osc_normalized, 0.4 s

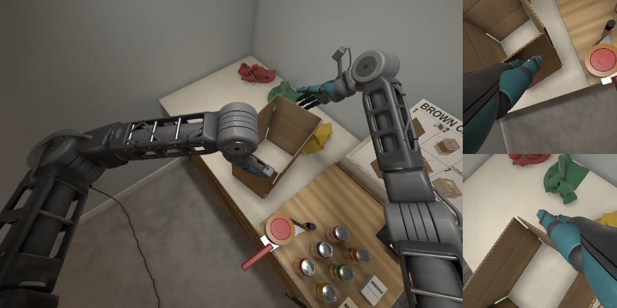R 664 -129 1129, -41 64 -65, 79 -11 -60, 29, tips 56 104 74, 26 144 97, 5 153 102, -17 145 98. L 383 30 1113, -49 27 -83, -72 41 56, 27, tips 55 -104 74, 27 -143 97, 4 -149 107, -18 -145 97. Base. Head 10 62. Camera 223 11 1597, 46 8 -88, 17 -98 0

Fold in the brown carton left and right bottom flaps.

[-0.003, 0.004, -0.003, 0.000, 0.001, 0.008, 0.39, 0.000, 0.000, 0.000, 0.000, 0.000, 0.000, 0.000, 0.000, 0.000, 0.000, 0.000, 0.000, -0.002, -0.012, 0.002, 0.000, 0.000, 0.000, 0.44, 0.000, 0.000, 0.000, 0.000, 0.000, 0.000, 0.000, 0.000, 0.000, 0.000, 0.000, 0.000, 0.000, 0.000, 0.000, 0.000, 0.000]
